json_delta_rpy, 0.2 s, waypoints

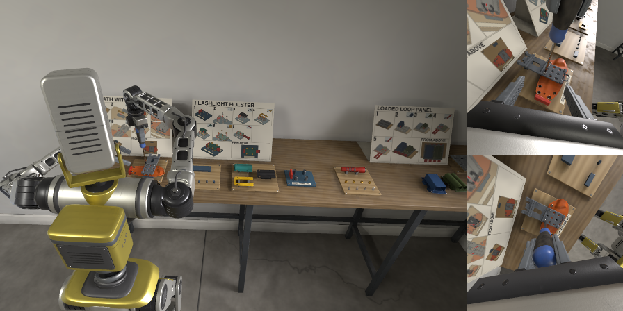R 497 33 190, 0 0 -100, -79 -62 0, 29. L 477 104 87, 23 -79 -57, -96 -28 0, 80. Base. Camera -571 -389 916, 80 0 -60, 3 -100 4

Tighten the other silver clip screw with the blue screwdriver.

{"right": {"rotation": {"roll": 0.0, "pitch": 0.0, "yaw": 28.5}, "grip": 0.18}, "left": {"position": {"x": 0.2, "y": 0.0, "z": -0.1}}}
